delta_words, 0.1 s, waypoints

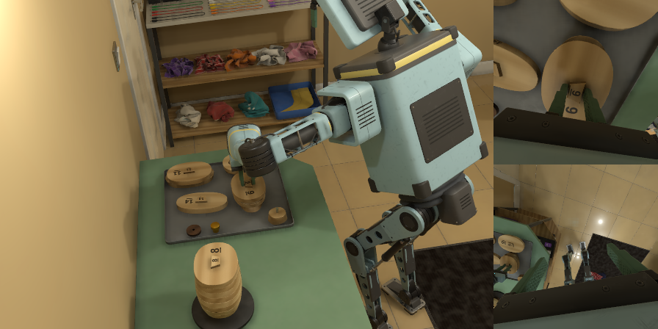R 236 933 2088, 0 100 0, 79 0 61, 110. L -99 1323 1604, -1 100 0, 99 1 16, 30. Base. Camera 1395, -5 61 79, 100 8 0

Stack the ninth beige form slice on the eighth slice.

R right 0 tipaway 0 L up 1 tipaway 0 close 30 B500500500
